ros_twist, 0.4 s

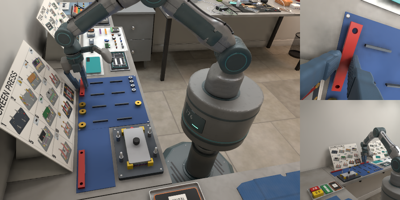R 570 -323 23, -14 5 -99, -94 31 15, 18. Base. Camera 754 540 657, -41 -65 -64, -87 49 6

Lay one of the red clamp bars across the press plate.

twist: {linear: {x: -0.026, y: 0.156, z: 0.118}, angular: {x: 0.00, y: 0.00, z: -0.63}}
gripper: {position: 0.011}
cmd_vel: {linear: {x: 0.000, y: 0.000}, angular: {z: 0.000}}
